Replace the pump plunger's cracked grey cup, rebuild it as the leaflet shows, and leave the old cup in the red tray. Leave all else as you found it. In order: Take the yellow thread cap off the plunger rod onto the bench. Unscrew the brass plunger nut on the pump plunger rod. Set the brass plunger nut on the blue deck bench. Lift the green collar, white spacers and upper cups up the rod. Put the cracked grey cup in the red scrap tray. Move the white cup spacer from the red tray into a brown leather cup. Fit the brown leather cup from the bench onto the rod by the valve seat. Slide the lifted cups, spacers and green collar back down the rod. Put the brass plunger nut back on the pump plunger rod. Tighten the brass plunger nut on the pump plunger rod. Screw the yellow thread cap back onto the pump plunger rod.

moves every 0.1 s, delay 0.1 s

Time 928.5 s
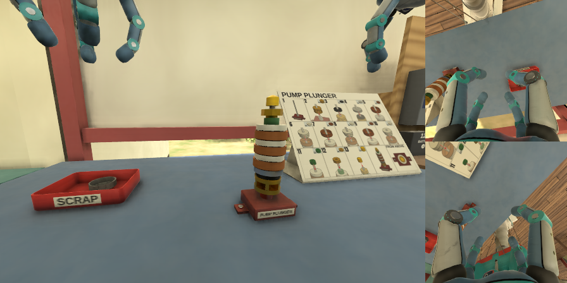C509 R571478308500600500504500400069t500458623i542500623m500541623r459500623e621438256 L466480294500600500425500434048t500530623i531500623m500469623r469500623e397446294 E508510

done
